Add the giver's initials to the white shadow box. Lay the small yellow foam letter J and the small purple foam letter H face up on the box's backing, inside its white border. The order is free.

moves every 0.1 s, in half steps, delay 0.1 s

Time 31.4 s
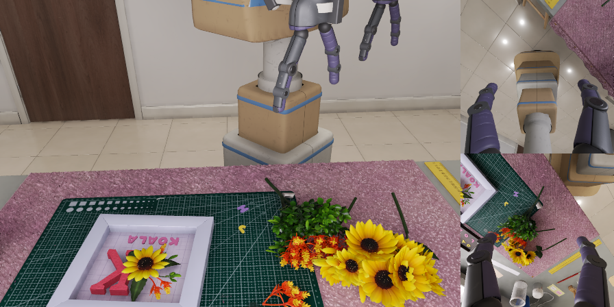C530 R530556391500600500571500570126t500426646i500574647e479469395 L583560462500600500429500430126t500575646i500426647e619471499

R500496503 L500498503
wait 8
R497498503t500501500i500499500
R482504495t500512500i500488500
R462510480
R434528464t500510499i500490499
R415546455t500507499i500490499
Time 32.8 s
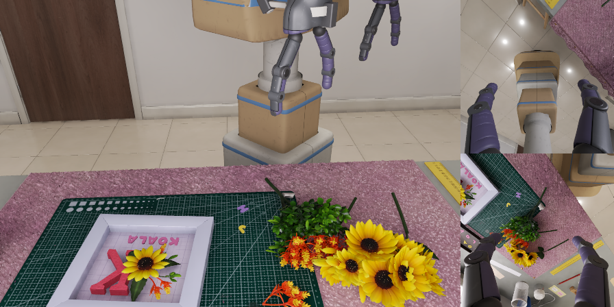C530 R527557389500600500571500570112t500435647i500564647e476471395 L583560462500600500429500430126t500575646i500426647e619471499

R415568455t500506500i500489500
R425584460498502501500t500506500i500488500
R441598469t500506500i500488498e465572496
R455608479497502500500t500507500i500488494e478576496
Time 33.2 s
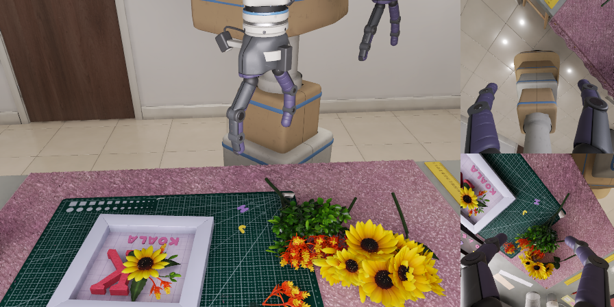C530 R510570380500600501571499570092t500444646i500552647e463483395 L583560462500600500429500430126t500575646i500426647e619471499

R468614485t500508500i500487488e489574494
R481614490t500508500i500487486e505566490
R490590498t500508496i500489490e513552494
R498562501t500508493i500490495
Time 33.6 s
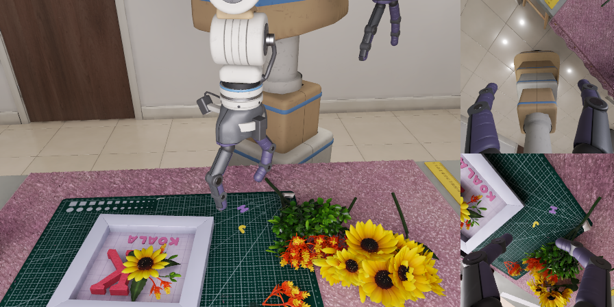C530 R503593376500600501572500569065t500453646i500534635e460497394 L583560462500600500429500430126t500575646i500426647e619471499

R501526502t500509490i500490499
Rt500512488i500495500
R501498504t500510491i500495500
Rt500508495i500496500
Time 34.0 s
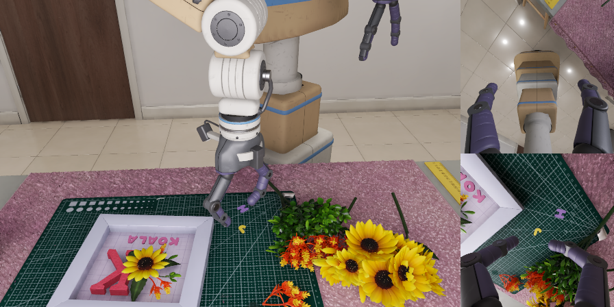C530 R502602375500600500572500569041t500466635i500523631e462501393 L583560462500600500429500430126t500575646i500426647e619471499

Rt500505499
Rt500505500
R501494504t500507500
R501492504t500505498i500497498
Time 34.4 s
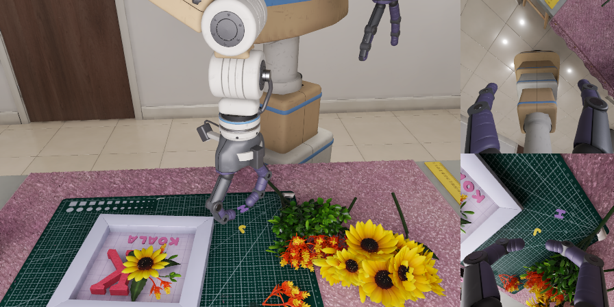C530 R503602375500600500572500569029t500474631i500519631e462502393 L583560462500600500429500430126t500575646i500426647e619472499

Rt500500499i500499499
Rt500502498i500494497
Rt500499500i500500501
Rt500502501i500502501
R498500504
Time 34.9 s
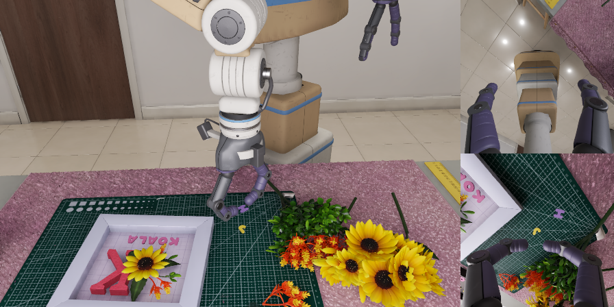C530 R503602376500600500572500569020t500479629i500516629e461501393 L583560462500600500429500430126t500575646i500426647e619472499

R500508506500504500500
R498518504
R500528503500504500500
R498534504500504500500
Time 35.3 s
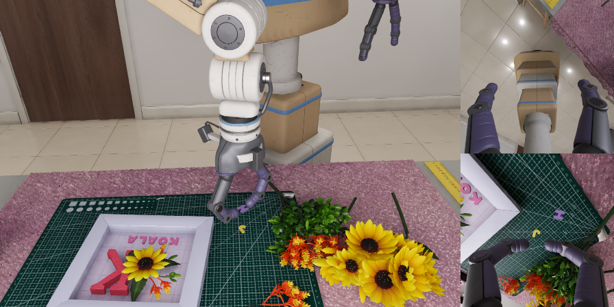C530 R503604376500600500573500568022t500480630i500519630e462502393 L583560462500600500429500430126t500575646i500426647e619472499

R500532503
R500526503
R500518503
R500508503e501516502
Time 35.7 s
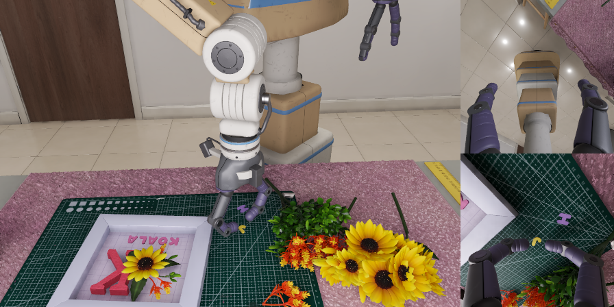C530 R502611376500600500574500567022t500480630i500519630e465505392 L583560462500600500429500430126t500575646i500426647e619472499

Re503510500
R500500503
hold
Rt500504501i500496501
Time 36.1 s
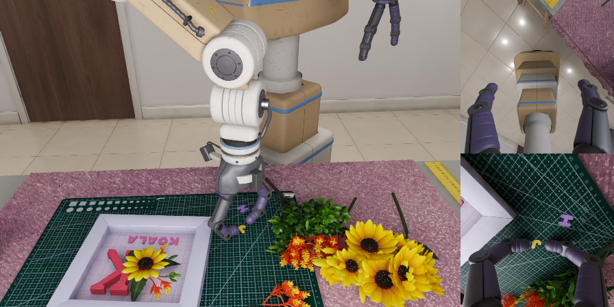C530 R502612376500600500574500567022t500481630i500519630e465506392 L583560462500600500429500430126t500575646i500426647e619471499

hold
Ri500496501
Rt500503500i500495500
Ri500495500
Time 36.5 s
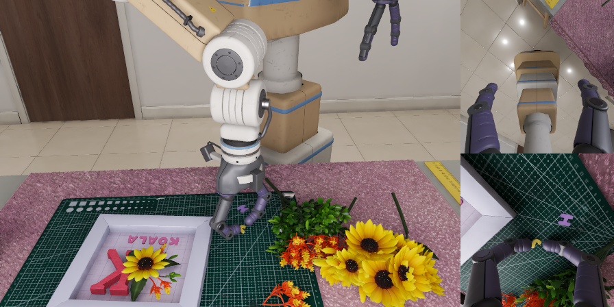C530 R503612376500600500574500567014t500484630i500515630e465506392 L583560462500600500429500430126t500575646i500426647e619471499

Rt500503500i500495500
Rt500503501i500496501
R498498504t500498501i500501501
Rt500500499i500497498
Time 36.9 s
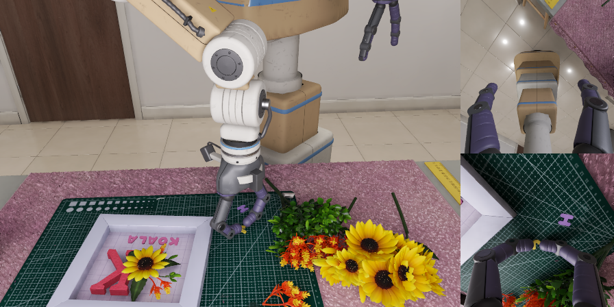C530 R503612376500600500574500567008t500487630i500511630e465506392 L583560462500600500429500430126t500575646i500426647e619471499

hold
Rt500502500i500496499
Rt500502500i500497499
hold
hold
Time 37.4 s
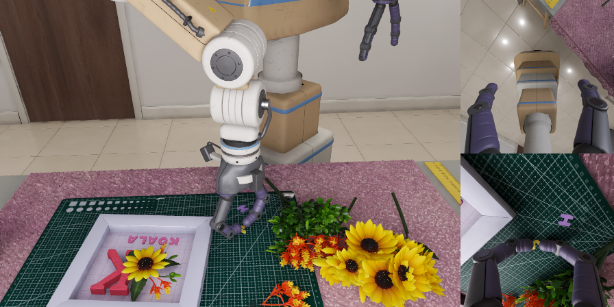C530 R503612376500600500574500567008t500486629i500510630e465506392 L583560462500600500429500430126t500575646i500426647e619471499

R498492504
R498482504
R500468503
R496456501500504500500
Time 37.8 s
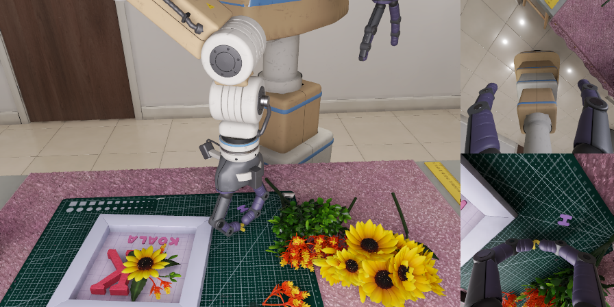C530 R502611376500600500574500567008t500486630i500510630e464506393 L583560462500600500429500430126t500575646i500426647e619471499

R472448495503514500500
R445450489506528498500
R419468483510542496500
R399486479513552497500
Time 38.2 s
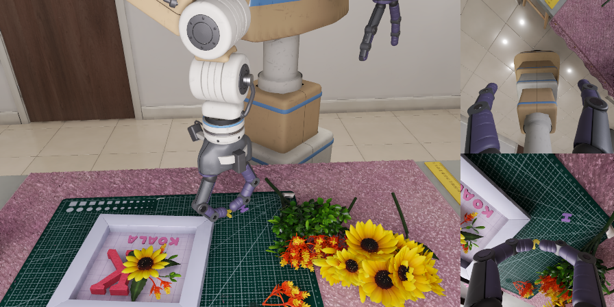C530 R495601374502600503583497556008t500486630i500510630e457503396 L583560462500600500429500430126t500575646i500426647e619471499

R394496476513556499500
R393496474513556499500
R391496476514556501500
R397498479515554502500
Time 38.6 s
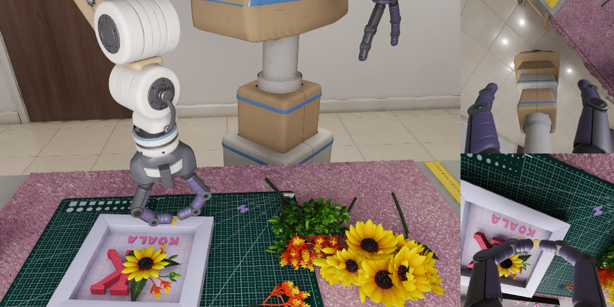C530 R473601369506599511598492520008t500486630i500510630e447503401 L583560462500600500429500430126t500575646i500426647e619471499

R419498483511542504500
R447496488505528503500
R475496495503514503500
R491496502
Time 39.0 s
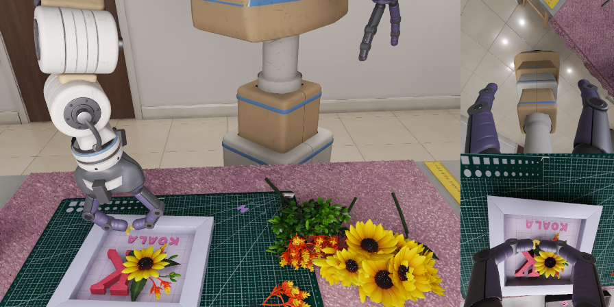C530 R459601366509598516599493492008t500486630i500510630e448504401 L583560462500600500429500430126t500575646i500426647e619471499

hold
hold
R503504503500504500500
R504514505500510500500
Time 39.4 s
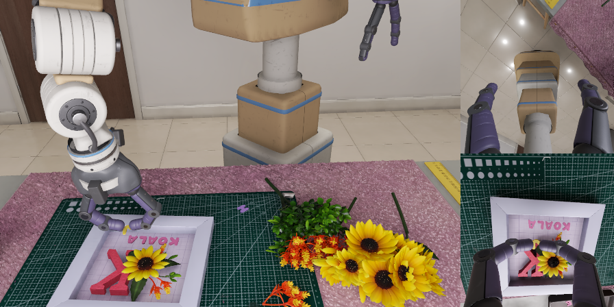C530 R458601366508598517599493492008t500486630i500510630e448504401 L583560462500600500429500430126t500575646i500426647e619471499

R505524506500512500500
R504528507499510498500
R502528506499506498500
R500522506
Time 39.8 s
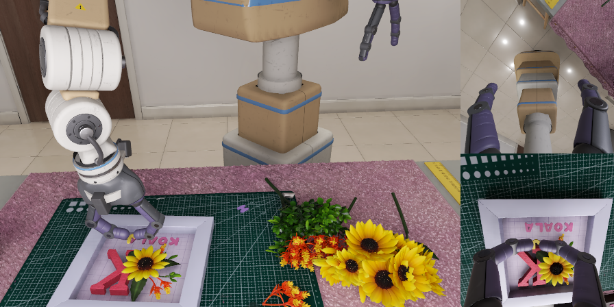C530 R459607366510598516599493484008t500486630i500510630e449505400 L583560462500600500429500430126t500575646i500426647e619471499

R500516503
R500508503i500498500
Rt500501500i500499500
Rt500499500i500501500
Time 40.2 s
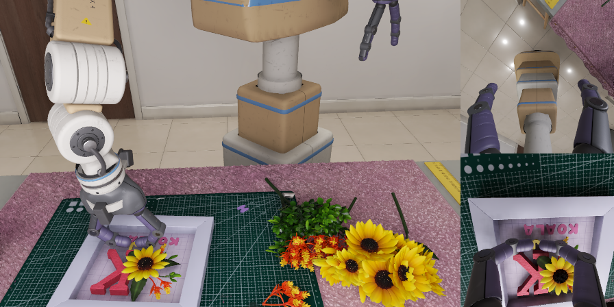C530 R459610366510598516598493484007t500487630i500510631e450507400 L583560462500600500429500430126t500575646i500426647e619471499

Rt500497500i500503499
hold
Rt500499500i500503500
Ri500502501
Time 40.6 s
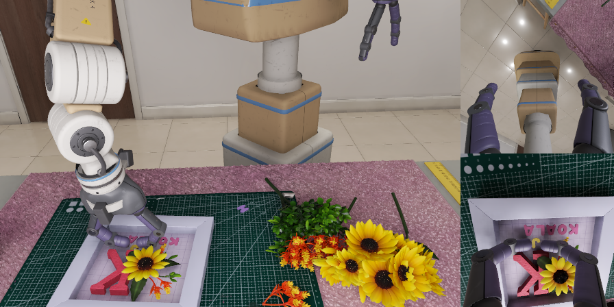C530 R459610366510598516598493484013t500484630i500513630e450507400 L583560462500600500429500430126t500575646i500426647e619471499

Ri500502501
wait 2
R500490503
R501480504t500496500i500505500
R504464505498502501500
R511456509500506503500
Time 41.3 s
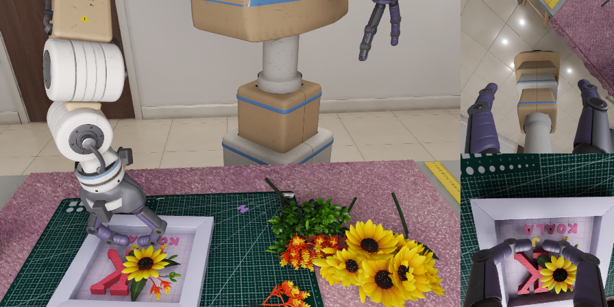C530 R459609366510598516598493484016t500484630i500516631e449506400 L583560462500600500429500430126t500575646i500426647e619471499

R538458522500520506500
R567468537497536508500
R589480550494548511500
R598490555494554511500
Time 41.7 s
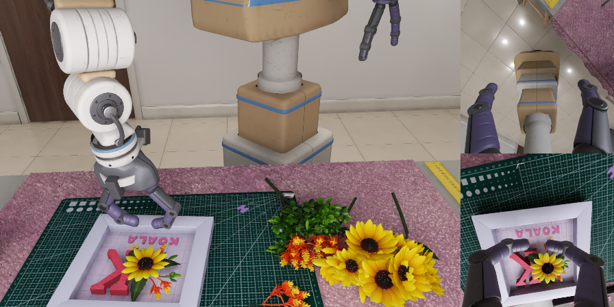C530 R466602370508599513596496471023t500481630i500520631e444503404 L583560462500600500429500430126t500575646i500426647e619471499

R604496558494556511500
R604496558495556510500
R605496559494558508500e551502461
R598498555492556507500e564500457
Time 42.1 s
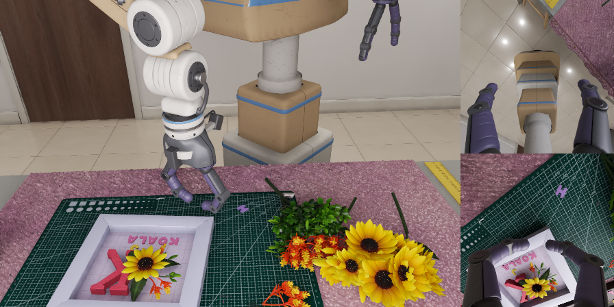C530 R487601380503600506578501437023t500481630i500520631e446503402 L583560462500600500429500430126t500575646i500426647e619471499

R578496543493544504500
R550496530495530504500
R526496517498516501500
hold
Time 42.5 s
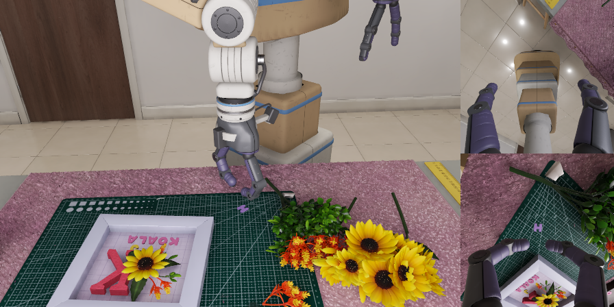C530 R503601389500600500555500417023t500481630i500520631e457504395 L583560462500600500429500430126t500575646i500426647e619471499

hold
hold
R498506501
R498516501
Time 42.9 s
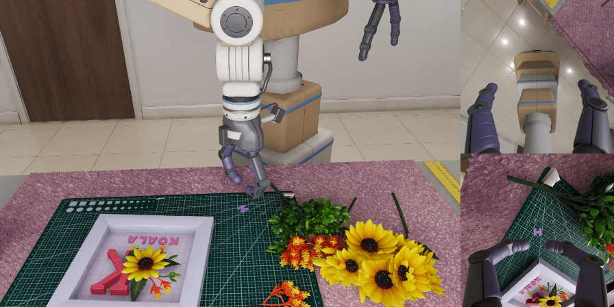C530 R504601389500600500553500415023t500481630i500520631e458504395 L583560462500600500429500430126t500575646i500426647e619471499

R497528500
R497536500
R498538501
R500532503
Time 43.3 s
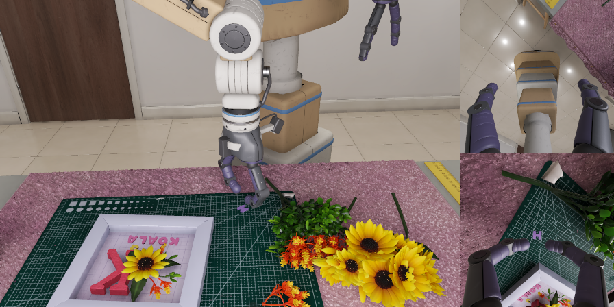C530 R503607389500600500553500415023t500481630i500520631e460506394 L583560462500600500429500430126t500575646i500426647e619471499

R500522503
R500512503
hold
hold
